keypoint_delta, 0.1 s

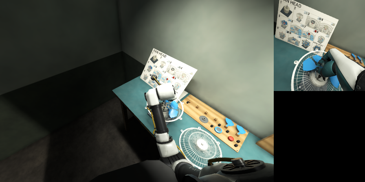R 166 554 465, -22 95 22, 80 5 59, 0, tips 15 39 124, 16 53 126, 7 43 65, -10 41 58, -21 39 54. Base. Head -15 46. Camera 708, 0 72 69, 100 0 0

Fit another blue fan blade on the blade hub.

R494509502502500497501500498t501510497i502489496m500500500r500500499l501500500 B500500500 E500500
